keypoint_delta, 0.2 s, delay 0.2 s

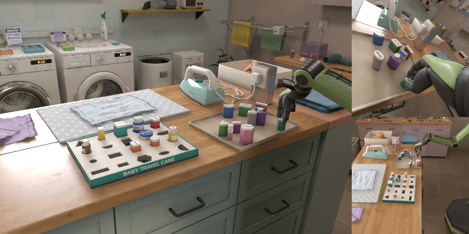R 388 420 991, -2 100 0, 6 0 100, 11, tips 15 35 124, 24 59 125, 6 61 125, -10 40 63. Base. Camera 467, 1 39 92, 100 -2 0

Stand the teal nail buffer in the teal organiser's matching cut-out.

R500483499501500512500500491t502510497i499493498m500494498r500500497 B500500500
